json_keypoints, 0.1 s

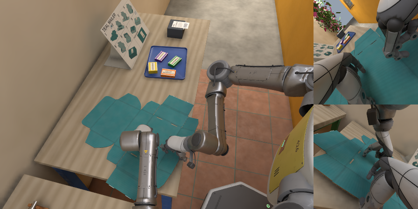R 472 45 30, 2 0 -100, 100 1 2, 34, tips 14 14 123, 17 82 123, 7 47 80, -11 43 71. L 622 45 18, 12 1 -99, -15 99 -1, 49, tips 11 -6 134, 16 -96 136, 7 -47 80, -11 -43 72. Base. Camera 283 446 957, 34 -52 -78, -86 -52 -3
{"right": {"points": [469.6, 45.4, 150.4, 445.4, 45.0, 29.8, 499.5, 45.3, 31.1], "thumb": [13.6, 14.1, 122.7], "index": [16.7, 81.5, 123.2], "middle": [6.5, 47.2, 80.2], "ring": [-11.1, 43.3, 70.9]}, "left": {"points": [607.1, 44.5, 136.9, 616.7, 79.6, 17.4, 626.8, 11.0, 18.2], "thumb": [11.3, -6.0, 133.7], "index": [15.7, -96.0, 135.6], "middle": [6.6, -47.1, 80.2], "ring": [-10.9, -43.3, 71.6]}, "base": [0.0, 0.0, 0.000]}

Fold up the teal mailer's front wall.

{"right": {"points": [486.7, 45.4, 155.9, 464.6, 44.3, 36.3, 503.7, 44.5, 35.5], "thumb": [17.6, 35.0, 117.8], "index": [16.4, 81.5, 123.0], "middle": [6.6, 47.2, 79.5]}, "left": {"points": [607.0, 43.8, 116.7, 614.2, 81.2, -2.4, 624.4, 11.0, -2.8], "thumb": [11.1, -8.1, 134.0], "index": [19.7, -104.0, 134.6], "middle": [6.6, -47.1, 79.5], "ring": [-10.1, -43.3, 71.7]}, "base": [0.1, 0.1, 0.000]}
